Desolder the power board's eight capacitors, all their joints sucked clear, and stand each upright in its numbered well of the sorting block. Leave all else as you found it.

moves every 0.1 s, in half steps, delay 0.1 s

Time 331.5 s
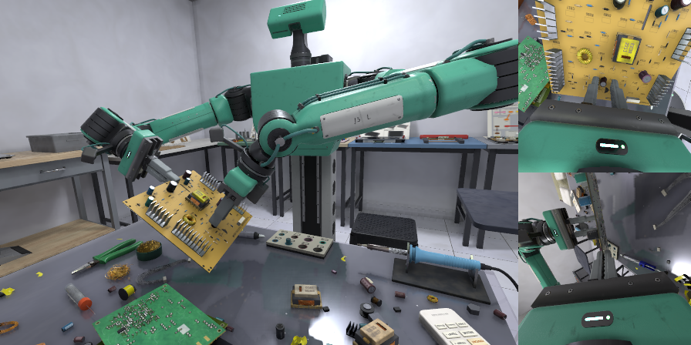C513 R452536390577560479442580516003e388517492 L475552374441579517527500596013e599490368

L501498504500500500500
hold
L503496501
L506492500
L508488499
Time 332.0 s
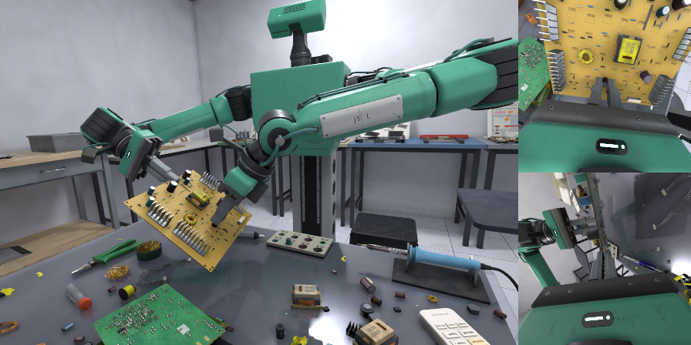C513 R452536390578560479442580516002e388517491 L475552374441579517527500596011e600490368

L507490502
hold
hold
hold
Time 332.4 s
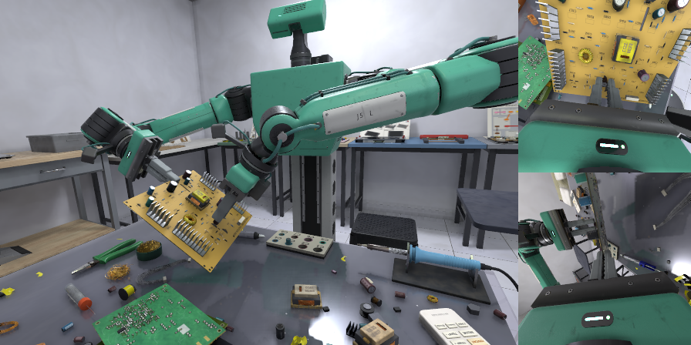C513 R452536390577560479442580516002e388517492 L476551374441579517527500596011e601490368

hold
Re501502497 L532474502499500496500e520478502
L561456504497500492500e542462505
L572474526496500489500e549468506
L572508549495500485500e536476507
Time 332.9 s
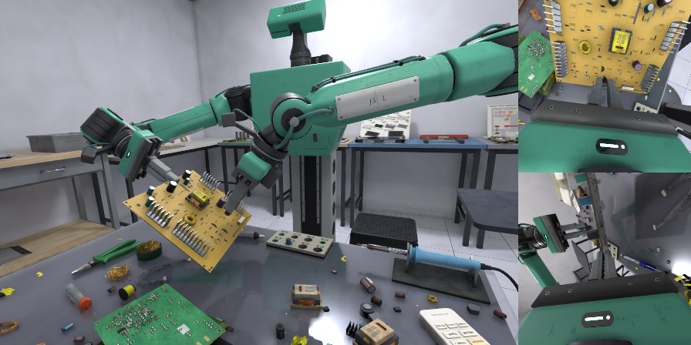C513 R452536390577560479442580516002e388517492 L487545376445582515526500596011e609483369

L567526559497502484500e525482506
L561532561497502484500
L562538563495500485500
L562540563495500487500
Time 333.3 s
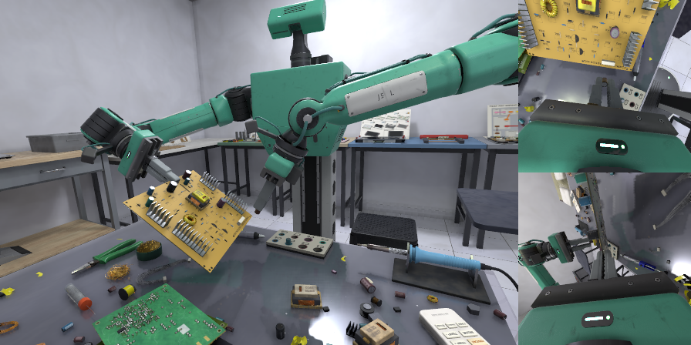C513 R452536389577560479442580516002e388517492 L500553390455588512527500596011e614480371

L560542564497500486500
L558544563497500486500e498502501
L554548559495500487500
L552554558495500487500
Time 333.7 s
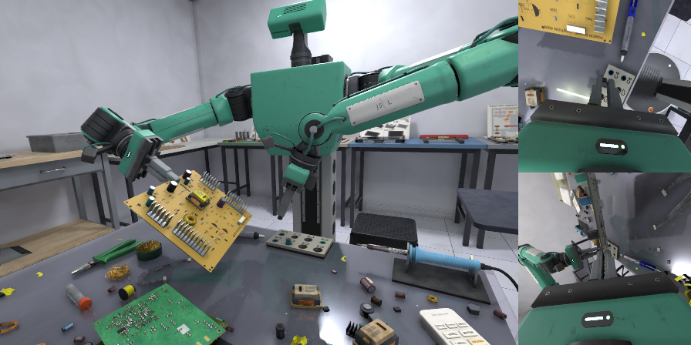C513 R452536389577560479442580516002e388517491 L513563403464593509526500596011e616481371

L544566546498500488500
L532570531499502490500
L517546518
hold
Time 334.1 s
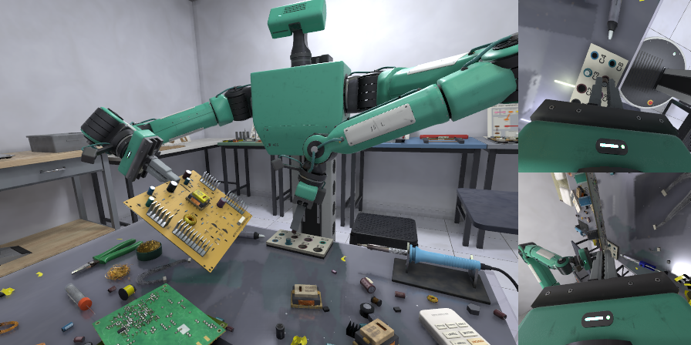C513 R452536389577560479442580516002e388517491 L519576410470595509527500596011e614489370

hold
hold
L501504502
L499508503
